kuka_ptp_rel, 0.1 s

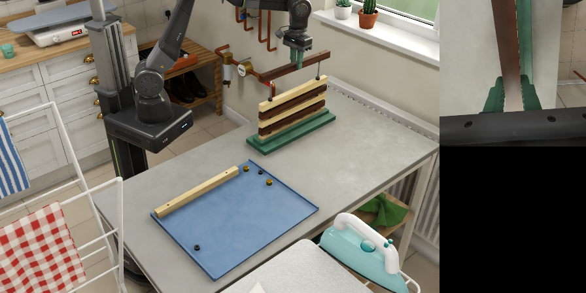R joints -40 38 60 -3 81 -31, 550 315 313, 3 -4 -100, -95 32 -4, 21. Torso joints 509. Base. Camera 1261 -1156 1146, -48 64 -60, 82 57 -4

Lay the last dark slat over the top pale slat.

PTP_REL {A1 0.03, A2 0.11, A3 0.22, A4 0.00, A5 -0.33, A6 -0.01}
GRIP(0.0)
